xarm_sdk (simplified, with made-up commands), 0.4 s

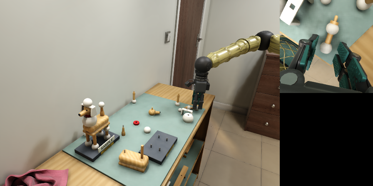R 701 -77 53, -1 0 -100, 48 -88 -1, 43. Camera 385 875 549, 55 -72 -42, -79 -61 2
arm.set_servo_cartesian([701.2, -76.6, 52.6, -179.5, 0.3, 28.8])
arm.set_gripper_position(329)

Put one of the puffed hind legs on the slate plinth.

arm.set_servo_cartesian([737.3, -57.3, 68.5, -179.9, 0.1, 28.1])
